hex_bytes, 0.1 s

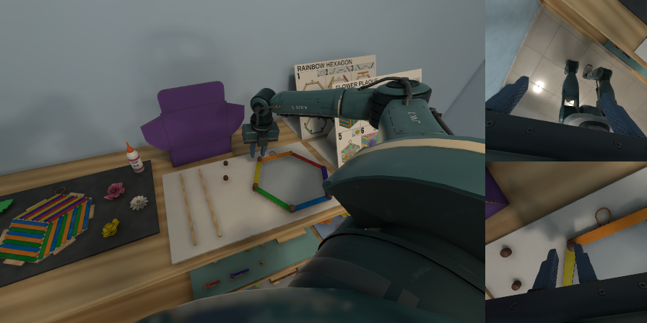R 53 465 558, -3 99 13, 99 1 16, 26. L -327 192 -44, 0 100 0, 75 0 66, 110. Base. Head -41 42. Camera 524, 0 67 74, 100 0 0

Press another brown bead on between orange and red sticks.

80A6FE7F77F77C7892C43800800800800800800000800800800800800
